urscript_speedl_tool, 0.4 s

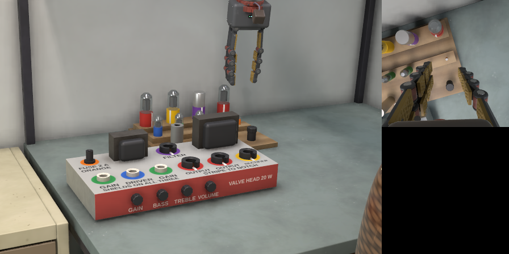R 137 348 1465, -3 99 12, 98 0 22, 46. Base. Camera 505, 1 32 95, 100 -3 0

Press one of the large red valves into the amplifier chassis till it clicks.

speedl(in_tool([0.167, -0.039, 0.040, -0.01, 0.06, 0.10]), a=5)
rq_move(167)
set_base([0.000, 0.000, 0.000])
